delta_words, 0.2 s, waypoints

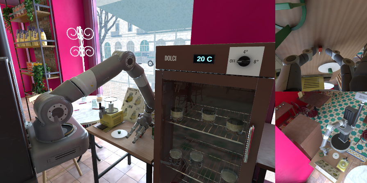R 14 610 1026, -29 95 10, -58 -9 -81, 26, tips 0 -26 176, 30 124 157, 0 23 178, -30 124 158. Base. Camera 639, 0 26 97, 100 1 0

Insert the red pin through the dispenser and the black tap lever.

R up 1 away 1 tipnear 4 ccw 1 tipright 6 open 2t500500500i500500500m500502500r500501500 B499500500
